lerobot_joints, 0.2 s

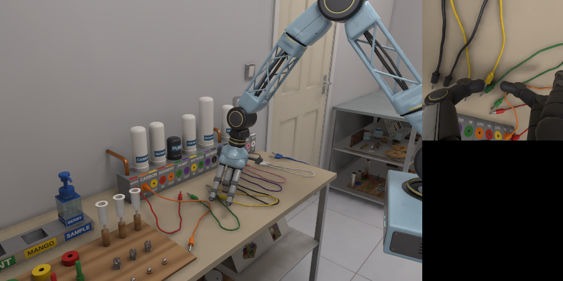R joints 5 33 4 115 7 25 -110, 685 -4 852, 13 8 -99, -19 98 5, 30, tips 0 -28 158, 30 124 157, 0 25 160, -30 121 160. Torso joints 456. Base. Camera 244 987 1415, 43 -84 -33, -89 -46 0
{"j1.pos": 5.3, "j2.pos": 32.8, "j3.pos": 3.5, "j4.pos": 115.1, "j5.pos": 7.1, "j6.pos": 24.8, "j7.pos": -109.7, "grip.pos": 19, "thumb_x.pos": 0.0, "thumb_y.pos": -28.0, "thumb_z.pos": 158.3, "index_x.pos": 30.3, "index_y.pos": 124.4, "index_z.pos": 157.1, "middle_x.pos": 0.0, "middle_y.pos": 24.8, "middle_z.pos": 160.2, "ring_x.pos": -30.3, "ring_y.pos": 121.3, "ring_z.pos": 160.0, "t1.pos": 455.7, "forward.pos": 0.0, "left.pos": 0.0, "turn_left.pos": 0.0}

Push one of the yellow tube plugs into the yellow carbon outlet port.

{"j1.pos": -2.4, "j2.pos": 32.2, "j3.pos": -4.2, "j4.pos": 117.7, "j5.pos": 12.4, "j6.pos": 19.4, "j7.pos": -96.4, "grip.pos": 15, "thumb_x.pos": 0.0, "thumb_y.pos": -24.6, "thumb_z.pos": 156.8, "index_x.pos": 30.3, "index_y.pos": 124.1, "index_z.pos": 157.5, "middle_x.pos": 0.0, "middle_y.pos": 19.5, "middle_z.pos": 158.2, "ring_x.pos": -30.3, "ring_y.pos": 124.0, "ring_z.pos": 157.4, "t1.pos": 455.0, "forward.pos": 0.1, "left.pos": 0.0, "turn_left.pos": 0.0}
